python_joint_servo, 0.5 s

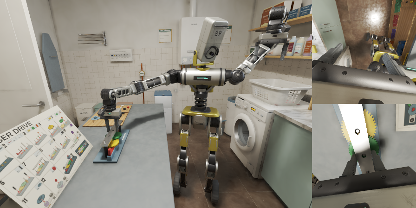R joints 72 47 -56 47 -113 97 -20, 544 -470 101, 1 0 -100, 27 -96 0, 40. L joints 24 141 12 103 149 -110 19, 229 332 465, 0 0 -100, 0 -100 0, 110. Torso joints 464. Base. Camera 1208 17 507, -90 -30 -32, -30 95 -3
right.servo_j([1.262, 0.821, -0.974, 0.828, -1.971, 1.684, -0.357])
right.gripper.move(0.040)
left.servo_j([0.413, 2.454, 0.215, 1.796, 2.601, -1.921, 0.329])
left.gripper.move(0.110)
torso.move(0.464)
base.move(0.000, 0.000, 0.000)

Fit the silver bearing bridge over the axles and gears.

right.servo_j([1.264, 0.812, -0.979, 0.814, -1.976, 1.683, -0.359])
right.gripper.move(0.000)
left.servo_j([0.414, 2.454, 0.215, 1.796, 2.601, -1.922, 0.329])
